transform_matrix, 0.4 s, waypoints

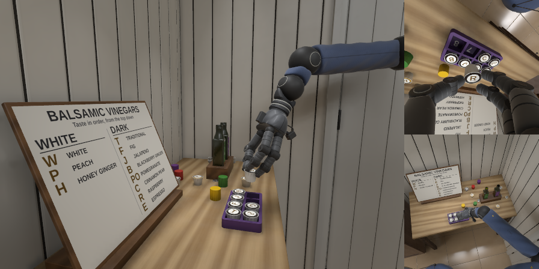R 685 -108 957, 14 53 -84, -85 50 17, 27, tips 0 -25 176, 15 28 178, -15 21 176. Base. Camera 336 425 1145, 71 -69 -15, -70 -72 0
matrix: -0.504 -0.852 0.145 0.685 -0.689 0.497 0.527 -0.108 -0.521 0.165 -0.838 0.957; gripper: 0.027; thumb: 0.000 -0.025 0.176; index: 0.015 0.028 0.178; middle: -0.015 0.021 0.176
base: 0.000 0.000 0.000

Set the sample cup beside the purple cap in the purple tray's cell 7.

matrix: -0.537 -0.828 0.164 0.674 -0.664 0.534 0.523 -0.107 -0.520 0.172 -0.836 0.914; gripper: 0.012; thumb: 0.000 -0.020 0.174; index: 0.015 0.020 0.176; middle: -0.015 0.021 0.177
